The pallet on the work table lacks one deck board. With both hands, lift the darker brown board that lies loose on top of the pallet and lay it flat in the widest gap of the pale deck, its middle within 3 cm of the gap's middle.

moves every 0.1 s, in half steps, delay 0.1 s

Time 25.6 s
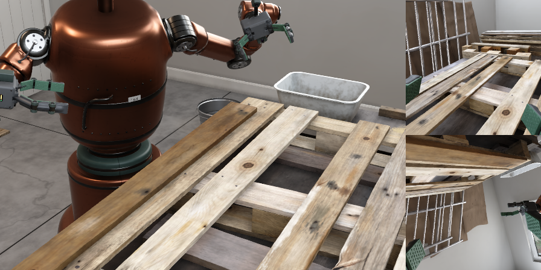C526 R413627560593523528471500596138e320672595 L550618640514519403407535494138e535663769

hold
Le496488511
Le491472523
Le485454536
R498498501 Le484454537
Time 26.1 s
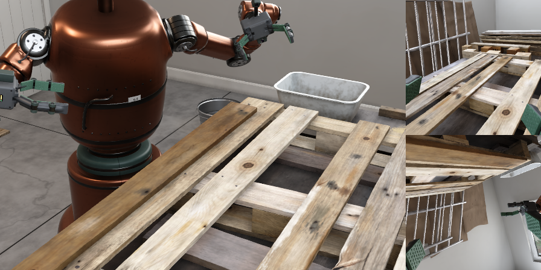C526 R413627560593523528471500596138e320672595 L550618640514519403407535494138e534660772

hold
hold
hold
hold
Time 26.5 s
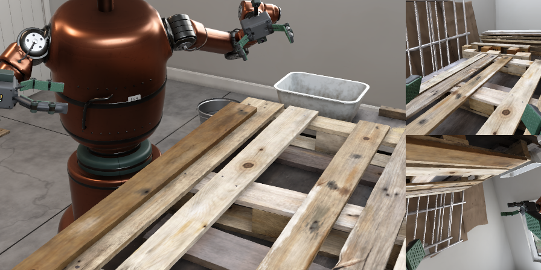C526 R413627560593523528471500596138e320672595 L550618640514519403407535494138e533656775

R506502495494498508483 L489502493506502501492
R517506489487494516500 L477508485511504501500
R532514476474488532500 L456516469523508502500
R547522466465482545500 L439522457529512504500
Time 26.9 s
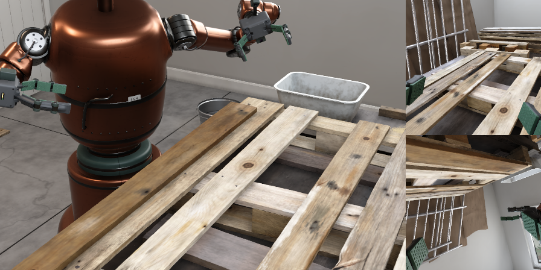C526 R416628559590532529468504595124e321667591 L547619638512525404406535498130e536650774

R558526457454478557500 L421528446538516505500
R562530453449476564500 L414534441544516505500
R566532451446476566500e576356426 L409540438546518506500e598346408
R564536449444476567500e574344439 L409544438546518506500
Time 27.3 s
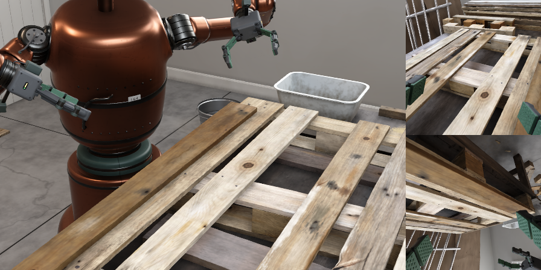C526 R424632552573563528454514588121e328651581 L536624630504544410406532512130e547634768

R563544448444476567500e577346452 L406552438546518506500
R562550446444476567500e584352466 L408562439545518507500e574394342
R562562446444476567500e602380475 L408574439545518507500e562404331
R565572446444476567500e617398484 L409586438545518507500
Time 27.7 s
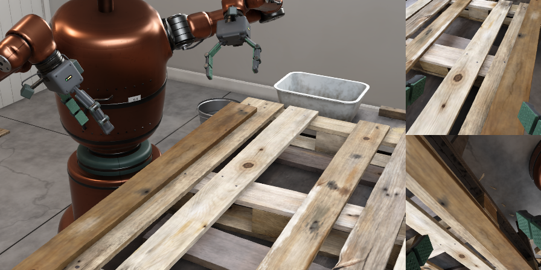C526 R436641542534594509433517572121e346620570 L518635618492569428407521531130e565607740

R566586448443476566500e623420491 L410602439546518506500
R565596446444476565500 L410616439545518507500
R560602450448476559500 L415624445541516505500
R554600458454478554500 L425624453535514505500
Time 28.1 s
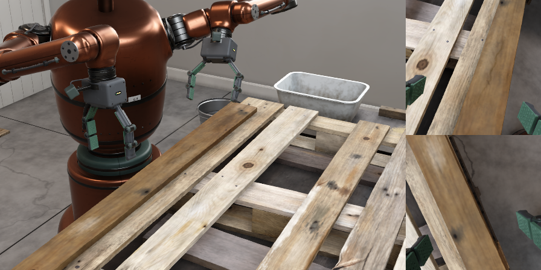C526 R446653534501599485420510559121e362610569 L505650608484583447410509543130e568595717

R543586470464482541500 L444606464527512504500e476458369
R530564480475488529500 L460578474518508503500e479472406
R518538490486494514500 L478542487510504502500
L491516495
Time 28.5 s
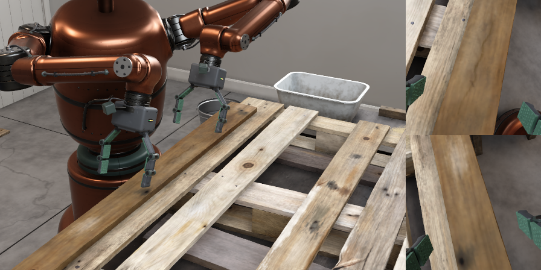C526 R452668528479591465413500550121e381611571 L495668602479591463413500549130e564587690

R503506500497498500500
R501502502
hold
R500500500500500500500
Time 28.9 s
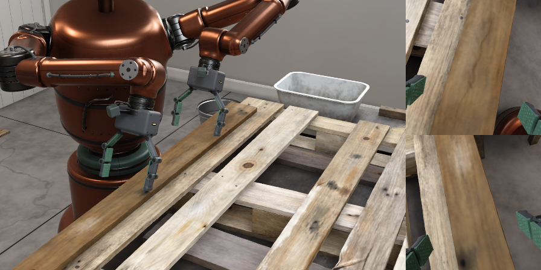C526 R453668528479591463413500549121e382611571 L495669602479591463413500549130e564586689

R500498503
R500496503e500502497 L498496501e501508502
Re501506494 Le504516502
Re499510490 Le505526503
Re498514488 Le508534504
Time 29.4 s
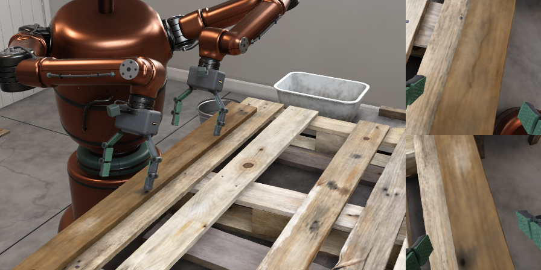C526 R453668528479591463413500549121e382611570 L495669602479591463413500549130e564587690

Re498518486 Le509542505
Re499522483 Le511548504
R500496500e499524480 Le511552501
R500496500e501528479 Le511558501
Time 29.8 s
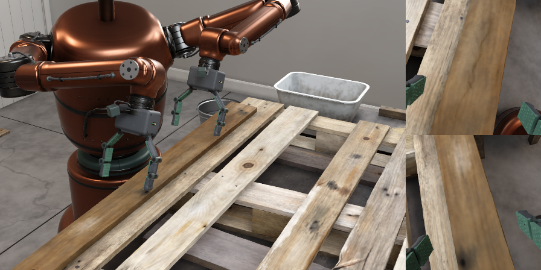C526 R453668528479591463413500549121e381614568 L495669602479590463413500549130e566594690

Re501528479 Le513560497
Re501528479 Le512560495
Re503530479 Le512562493
Re503532479 Le511562488
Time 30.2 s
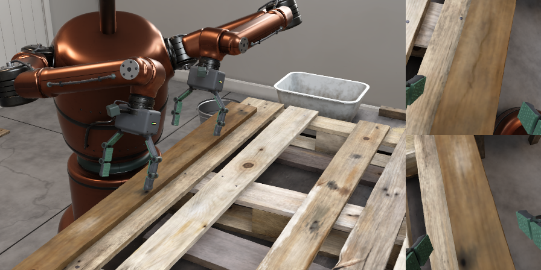C526 R453668528480591463413500549121e381619564 L495669602479590463413500549130e568604690

R498500501e503532479 Le511562488
Re505530481 Le510560484
Re505528481 Le510556484
R500500500e507528481 Le509554482
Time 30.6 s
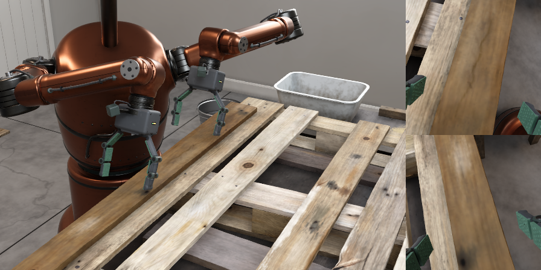C526 R453668528479591463413500549121e382626560 L495668602479590463413500549130e570617688

Re507526484 Le506548482
R500502500e504520486 L500500500e506540482
Re502510490 L499502498e504532486
Le504524489
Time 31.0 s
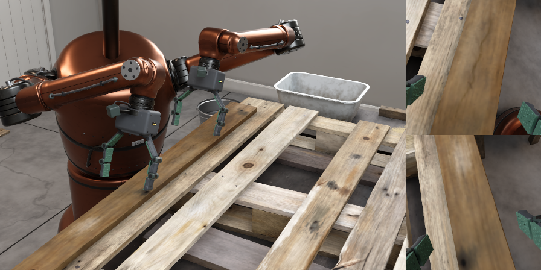C526 R453668528479591463413500549121e382629558 L495668602479590463413500549130e571624685

R498502501
hold
hold
hold
